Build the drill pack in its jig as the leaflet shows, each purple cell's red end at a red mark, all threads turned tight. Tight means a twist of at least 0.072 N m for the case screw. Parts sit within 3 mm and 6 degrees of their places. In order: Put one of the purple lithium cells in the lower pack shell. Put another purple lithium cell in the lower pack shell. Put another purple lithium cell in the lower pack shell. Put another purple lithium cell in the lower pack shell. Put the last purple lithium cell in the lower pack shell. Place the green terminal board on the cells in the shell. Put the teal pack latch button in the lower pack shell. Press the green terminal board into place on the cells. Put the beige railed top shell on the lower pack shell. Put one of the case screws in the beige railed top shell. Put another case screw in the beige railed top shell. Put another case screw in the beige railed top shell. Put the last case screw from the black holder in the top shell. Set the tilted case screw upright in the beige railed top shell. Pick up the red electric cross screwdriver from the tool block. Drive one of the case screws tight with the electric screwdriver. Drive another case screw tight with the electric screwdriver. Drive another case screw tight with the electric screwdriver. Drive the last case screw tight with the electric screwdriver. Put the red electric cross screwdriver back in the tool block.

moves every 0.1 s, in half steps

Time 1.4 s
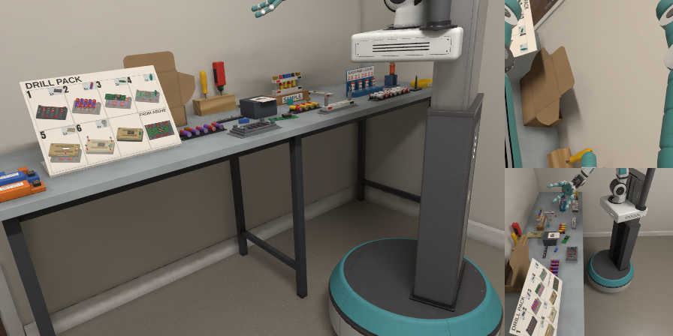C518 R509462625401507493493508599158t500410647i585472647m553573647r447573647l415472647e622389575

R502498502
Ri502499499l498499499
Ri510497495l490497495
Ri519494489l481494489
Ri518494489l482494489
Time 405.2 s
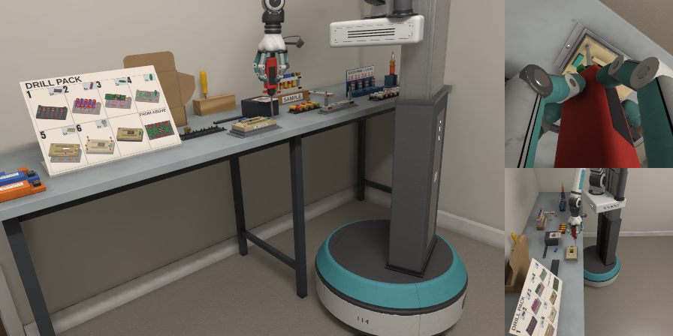C518 R519537606493600499403493475046t500481646i525490646m522530646r477530645l474490645e579389614

hold
hold
hold
hold
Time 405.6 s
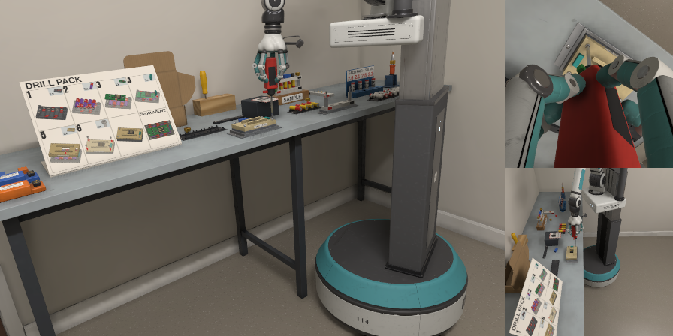C518 R519537606493600499403493475046t500481646i525490646m522530646r477530645l474490645e579389614

hold
R504504501m471474479r527472479l540505472
hold
hold
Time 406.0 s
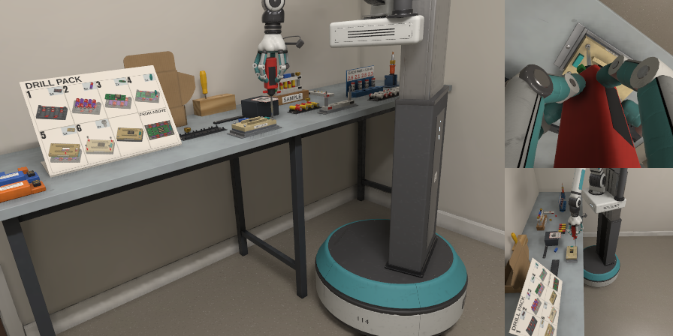C518 R519537606493600499403493475046t500481646i525490646m522530646r477530645l474490645e579389614

R502506502
hold
hold
hold
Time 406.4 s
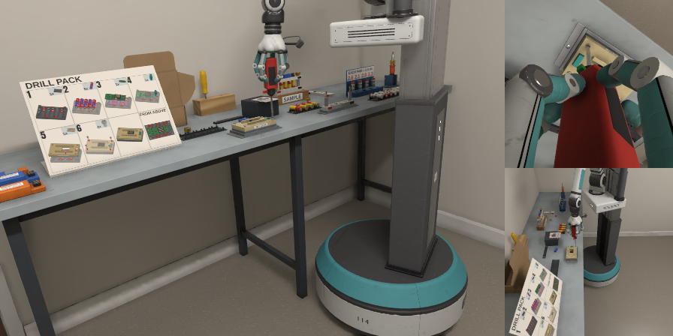C518 R519537606493600499403493475046t500481646i525490646m522530646r477530645l474490645e579389614

hold
hold
R504506501
hold
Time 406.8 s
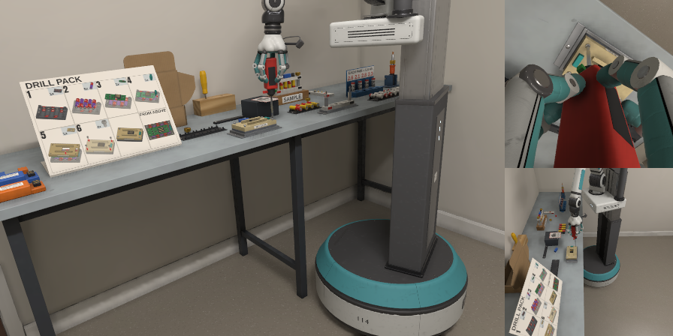C518 R519537606493600499403493475046t500481646i525490646m522530646r477530645l474490645e579389614

hold
R502506502
hold
R504508501
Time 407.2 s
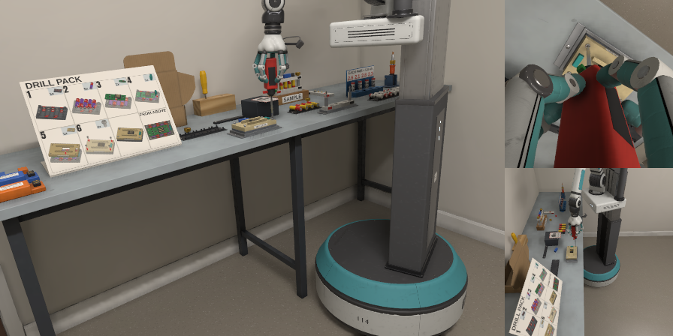C518 R519537606493600499403493475046t500481646i525491646m522530646r477530645l474490645e579389614

hold
hold
hold
hold
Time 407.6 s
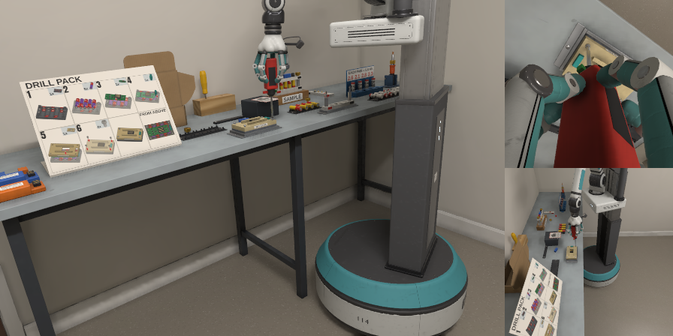C518 R519538606493600499403492475046t500481646i525491646m522530646r477530645l474490645e578389614

hold
hold
hold
hold
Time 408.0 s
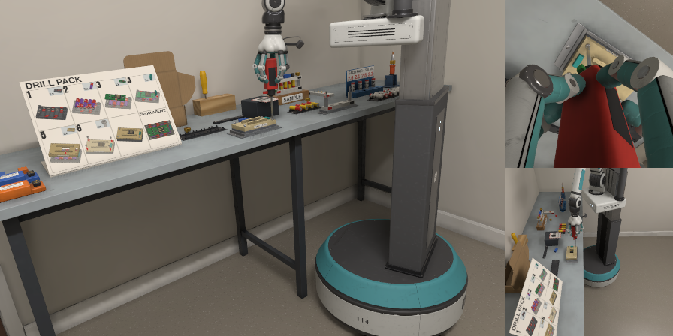C518 R519538606493600499403493475046t500481646i525491646m522530646r477530645l474490645e578389614

hold
R502506502
hold
hold
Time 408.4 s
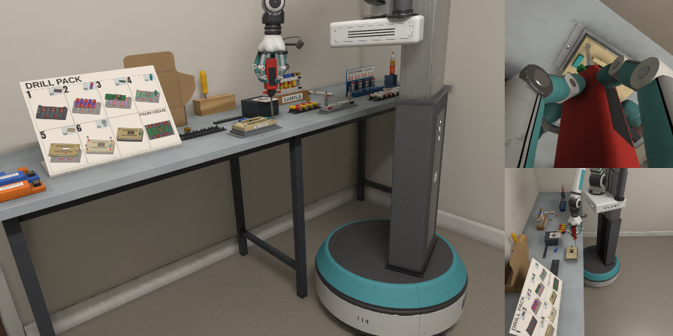C518 R519538606493600499403493475046t500481646i525491646m522530646r477530645l474490645e578389614

hold
hold
hold
hold
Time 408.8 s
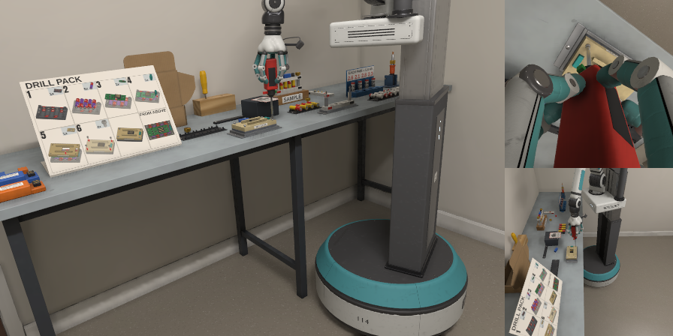C518 R519538606493600499403493475046t500481646i525490646m522530646r477530645l474490645e578389614

hold
hold
hold
hold
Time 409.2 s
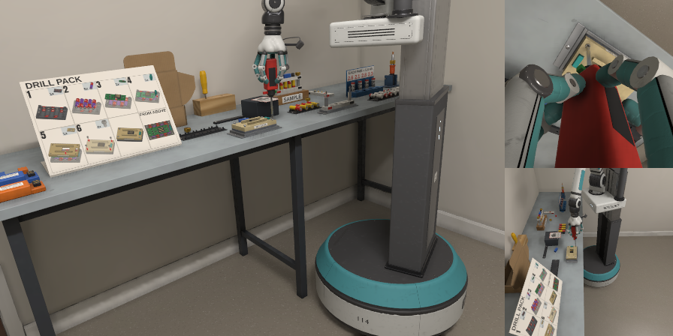C518 R519538606493600499404493474046t500481646i525490646m524529646r479531645l474491645e578389614

hold
R504504501500502500500t499528481m468477480r523469480l540502472
R504500501500494500500i463511473m464479480r519468481l541499472
R504496501500488500500i463513473m462481479r517466480l541496471
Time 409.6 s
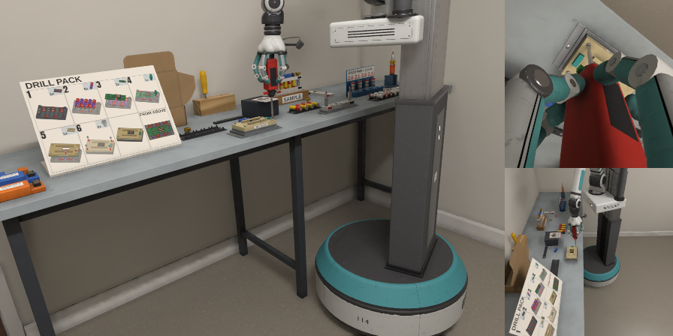C518 R519538606493600499405493470047t500482646i524487646m528526646r484533645l474495645e578390614

R504496501500492502500
Rm463480479r518467480l540497472
hold
hold
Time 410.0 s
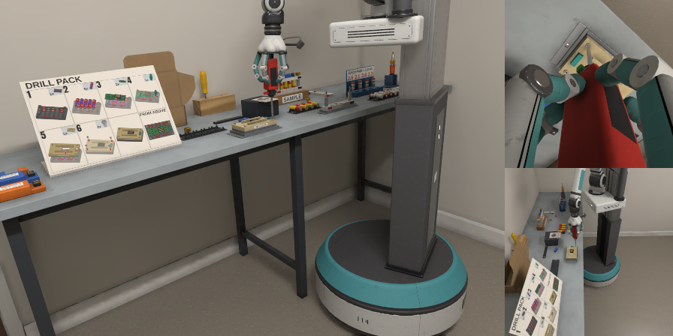C518 R519538606493600498407493465046t500481646i525489646m526528646r481532645l474493645e578389614

Ri463512473m463480479r519467480l541497472
hold
R505496503
Ri464513473m463480479r518466480l541496472
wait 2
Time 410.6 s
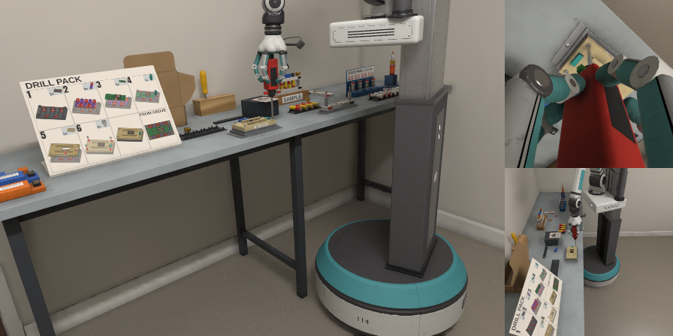C518 R519538606493600498407493465046t500481646i525489646m525528646r480531646l474492645e579389614

R503494504500496500500i464513473m462481479l541495472
R503492504500488500500
R503492504500486500500
R503494504500484500500
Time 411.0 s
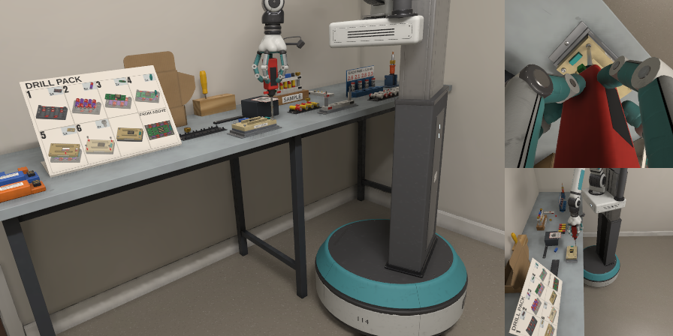C518 R519538607493600498411493455046t500481646i525492645m521531646r476529646l474489646e579389614

R503494504500484500500i463510473m468478479r523469479l541500472
R503494504500484500500
R503496504500484500500i463507473m472475480r527472479l540504472
R503496504500484500500i463505473m475474481r530473479l540506472
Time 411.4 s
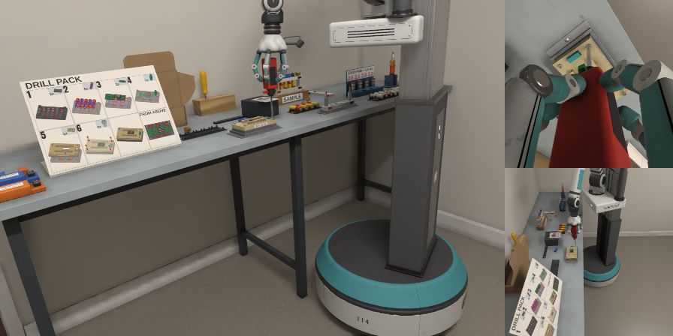C518 R519537607494600497419493441047t500482646i525495645m515534645r471526646l474486646e578389615

R503496504500484500500i463503473m477472481r532474479l540507472
R502496502500482500500i462502474m480471482r534476479l539509472
R502496502500480500500i462501474m481471482r535477479l539511472
R502496502500482502500t499528481i462500474m482470482r536477479l539512472
